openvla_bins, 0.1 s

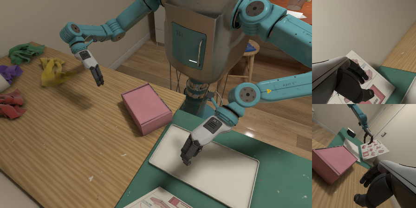R -253 -104 796, 18 77 61, 52 46 -72, 30, tips 15 25 124, 21 69 125, 4 69 126. L 101 151 525, -26 82 51, 71 -19 68, 26, tips 15 -26 125, 21 -67 125, 4 -67 125. Base. Camera 664, -6 -66 -75

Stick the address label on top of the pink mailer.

128 128 128 128 128 128 79 128 128 128 128 128 128 128 128 128 128 128 128 128 128 128 69 128 128 128 128 128 128 128 128 128 128 129 129
